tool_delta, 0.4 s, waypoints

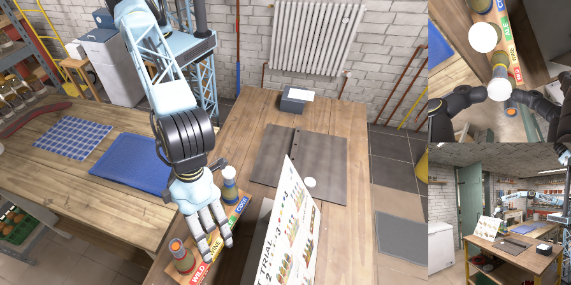R -99 560 263, -10 99 -6, 58 1 -81, 36, tips 0 -31 158, 30 106 171, 0 28 160, -30 106 171. Base. Camera 776, -6 74 67, 100 8 0

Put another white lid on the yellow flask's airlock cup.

R502500517500501500485t500503499i500500500m500496499r500501500 B500500500
